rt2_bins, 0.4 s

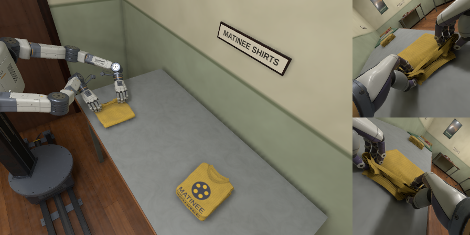R 516 62 17, 23 -13 -96, 58 -78 24, 14, tips 16 35 123, 21 63 124, 4 67 125, -13 62 122, -27 63 109. L 648 131 19, -4 -26 -96, -25 94 -25, 16, tips 16 -33 124, 21 -63 125, 4 -65 125, -13 -61 122, -28 -62 109. Base. Camera 806 -1032 1026, 15 69 -71, 99 -14 8

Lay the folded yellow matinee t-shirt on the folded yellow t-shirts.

0 127 130 127 111 125 133 255 128 128 128 128 126 128 128 127 128 128 126 128 128 127 128 128 131 127 115 118 125 255 128 123 126 128 131 127 128 130 128 128 128 128 128 129 128 128 128 128
